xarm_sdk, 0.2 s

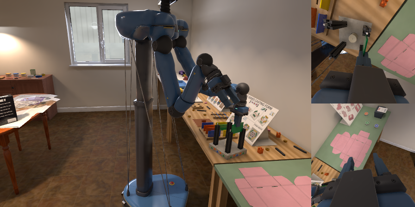R 463 -437 1257, 61 -35 -71, -50 -87 0, 60. L 528 -91 1016, 0 0 -100, 71 -71 0, 3. Base. Camera 413 -1328 1523, -30 90 -31, 95 32 1
right.set_servo_cartesian([463.0, -436.6, 1257.2, -179.7, -44.8, -30.2])
right.set_gripper_position(543)
left.set_servo_cartesian([528.5, -90.9, 1015.7, -179.9, -0.1, 45.1])
left.set_gripper_position(28)
base.move(0.0, 0.0, 0.0)

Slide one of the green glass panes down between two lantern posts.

right.set_servo_cartesian([463.3, -436.2, 1257.2, -179.7, -44.8, -30.2])
left.set_servo_cartesian([528.7, -91.0, 997.4, -179.9, -0.1, 45.1])
left.set_gripper_position(0)
